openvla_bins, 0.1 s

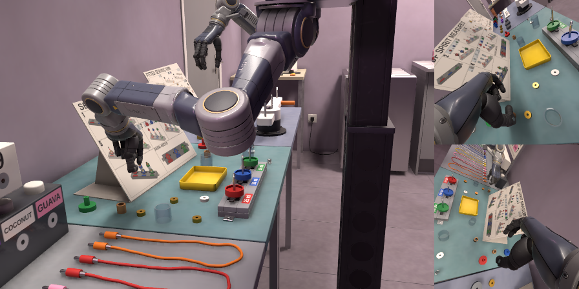R -25 -280 1422, 4 96 28, -71 22 -67, 54, tips 15 12 124, 24 81 126, 6 81 126, -10 41 66, -22 39 60. L -198 61 1005, 10 96 28, -2 28 -96, 19, tips 17 -22 106, 17 -70 107, 6 -43 74, -10 -40 65, -21 -40 59. Base. Camera 447, -4 -96 -28

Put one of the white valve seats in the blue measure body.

128 128 128 128 128 128 145 128 128 128 128 128 128 128 128 128 128 128 128 128 128 128 111 134 126 128 115 124 49 128 130 128 128 125 129 128 128 130 128 128 130 128 128 129 128 128 128
